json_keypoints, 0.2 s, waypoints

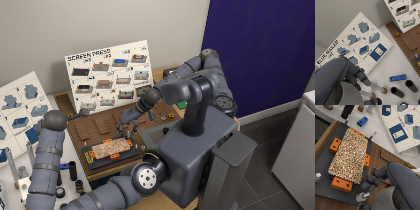R 423 -76 53, -1 0 -100, 58 82 0, 26, tips 15 26 125, 23 68 125, 7 68 125, -10 40 66, -22 39 59. L 400 310 321, -1 0 -100, -97 25 0, 14, tips 15 -27 124, 15 -67 125, 6 -43 74, -10 -40 66, -21 -39 60. Base. Camera -383 739 1311, 46 -57 -68, -73 -67 7
{"right": {"points": [424.5, -76.2, 173.1, 409.8, -94.6, 53.2, 436.6, -56.6, 53.1], "thumb": [15.2, 26.1, 124.6], "index": [23.3, 67.6, 125.0], "middle": [6.6, 67.6, 125.3], "ring": [-9.6, 40.2, 66.0], "little": [-21.6, 39.5, 59.2]}, "left": {"points": [401.0, 310.2, 440.9, 384.1, 314.3, 321.0, 416.7, 305.8, 320.8], "thumb": [15.0, -26.6, 124.1], "index": [15.0, -67.3, 125.4], "middle": [5.9, -43.3, 73.7], "ring": [-10.1, -40.4, 66.0], "little": [-21.3, -38.8, 59.8]}, "base": [0.0, 0.0, 0.000]}

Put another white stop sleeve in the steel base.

{"right": {"points": [417.1, -74.3, 186.0, 408.6, -96.5, 66.1, 428.6, -54.7, 66.0], "thumb": [14.5, 25.8, 124.6], "middle": [6.6, 67.7, 125.3], "ring": [-9.7, 40.2, 66.1], "little": [-21.5, 39.5, 59.3]}, "left": {"points": [400.9, 310.5, 440.9, 384.0, 314.6, 320.9, 416.6, 306.1, 320.8], "thumb": [15.2, -26.5, 124.2], "index": [14.8, -67.0, 125.4], "middle": [5.8, -43.2, 73.2], "little": [-20.5, -38.9, 59.3]}}
